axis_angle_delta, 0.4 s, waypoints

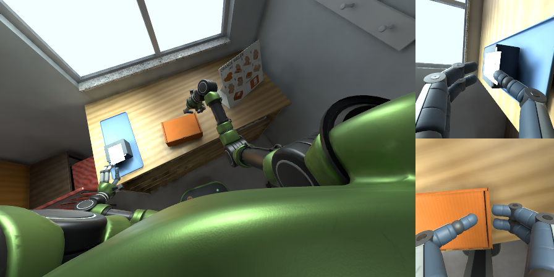R 605 -88 912, 18 1 -98, 5 -100 -1, 20, tips 0 -19 129, 12 18 131, -12 18 130. L 387 417 904, 96 -17 -23, -24 -4 -97, 25, tips 0 23 145, 12 -20 146, -12 -19 146. Base. Camera 90 -17 1645, 39 -12 -91, -29 -96 0

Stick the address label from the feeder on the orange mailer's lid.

right position: 0.0 0.0 0.0; rotation: -0.55 -0.49 0.67 0.2; gripper: 2.0; thumb: 0.0 0.0 0.0; index: 0.0 0.0 0.0; middle: 0.0 0.0 0.0
left position: 0.5 1.3 -0.2; rotation: 0.83 -0.51 -0.21 5.3; gripper: 2.6; thumb: 0.0 -0.1 0.0; index: 0.0 -0.1 0.0; middle: 0.0 -0.2 0.0
base: 0.0 0.0 0.0
